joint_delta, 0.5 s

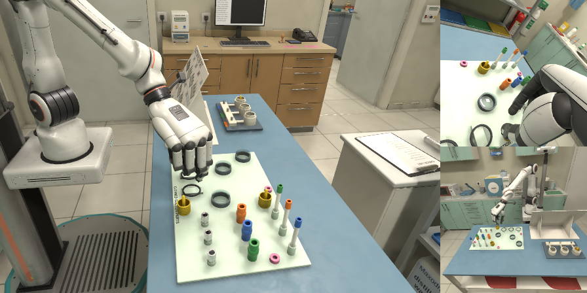R joints 39 -4 122 -23 27 16, 480 -348 105, 3 -4 -100, 65 -76 5, 7, tips 21 46 177, 22 87 178, 9 62 105, -14 57 94, -30 55 84. Torso joints 450. Base. Camera 440 -939 541, 15 84 -52, 99 -16 4

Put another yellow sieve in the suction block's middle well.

R563520506588455394500t500500500i500500500m500500500r500500500l500501499 B500500500
